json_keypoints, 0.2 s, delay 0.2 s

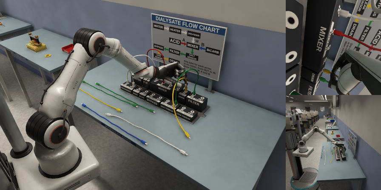R 830 71 116, 46 -82 -35, 87 50 -2, 0, tips 25 56 156, 27 74 157, 9 64 89, -15 61 79, -31 59 72. Base. Camera 18 -717 836, 44 69 -57, 82 -57 -5
{"arm": {"points": [775.4, 169.3, 158.6, 821.6, 66.4, 116.7, 839.0, 76.3, 116.3], "thumb": [25.2, 56.2, 155.5], "index": [26.6, 74.1, 156.9], "middle": [9.3, 64.0, 88.9], "ring": [-14.9, 61.4, 79.0], "little": [-31.4, 59.4, 72.2]}, "base": [0.0, 0.0, 0.000]}

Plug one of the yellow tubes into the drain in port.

{"arm": {"points": [773.2, 167.8, 139.9, 818.9, 64.7, 97.7, 836.3, 74.6, 97.0], "thumb": [27.1, 76.5, 143.9], "index": [30.3, 56.2, 145.7], "middle": [9.3, 64.0, 89.0], "ring": [-14.4, 61.1, 79.0], "little": [-30.6, 59.2, 72.6]}}
